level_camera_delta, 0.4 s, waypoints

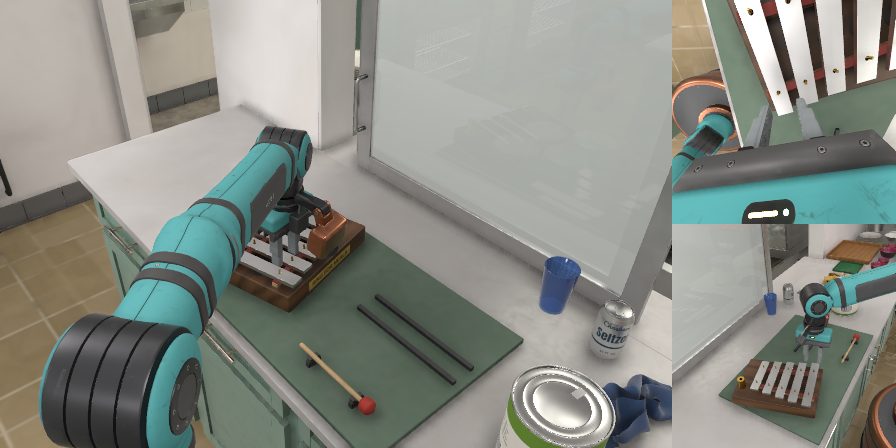R -89 735 910, -3 100 4, 61 -1 79, 35. Camera 865, 1 59 81, 100 -1 0

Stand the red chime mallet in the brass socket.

R570510350507515508500
